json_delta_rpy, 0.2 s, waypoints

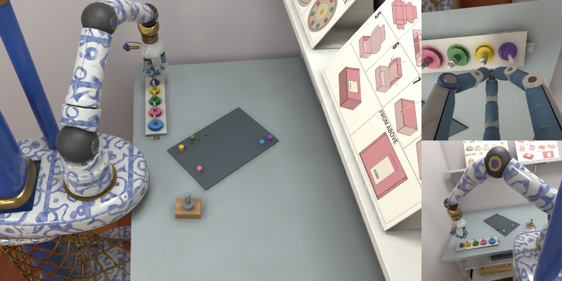R 260 501 102, 0 -1 -100, 58 82 0, 7, tips 0 -12 146, 11 6 146, -9 5 146. Base. Camera 337 -819 1220, 7 65 -76, 99 -10 0

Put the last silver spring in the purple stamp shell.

{"arm": {"position": {"x": -4.6, "y": 28.7, "z": -5.2}, "rotation": {"roll": 0.4, "pitch": 0.0, "yaw": 4.4}, "grip": 0.00, "thumb": {"thumb_x": 0.0, "thumb_y": 5.8, "thumb_z": -2.8}, "index": {"index_x": -6.4, "index_y": -4.6, "index_z": -3.8}, "middle": {"middle_x": 6.1, "middle_y": -3.1, "middle_z": -3.1}}}
